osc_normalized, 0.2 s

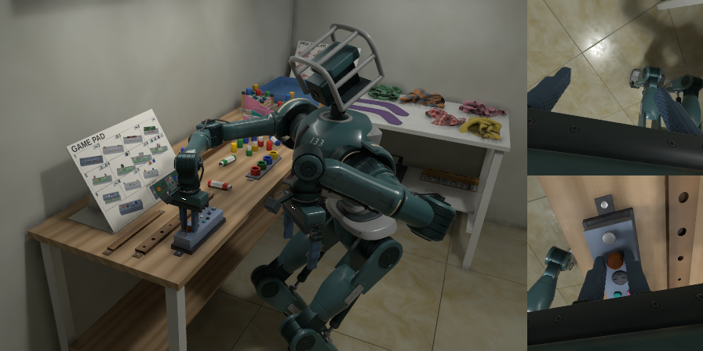R 499 8 64, 0 0 -100, 69 -73 0, 25. L 352 432 237, 0 0 -100, 0 -100 0, 110. Base. Camera 775 1193 838, -35 -82 -44, -93 37 5

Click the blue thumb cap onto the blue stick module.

[-0.005, -0.008, 0.074, 0.003, -0.002, -0.007, 0.39, 0.000, 0.000, 0.000, 0.000, 0.000, 0.000, -1.00, 0.000, 0.000, 0.000]
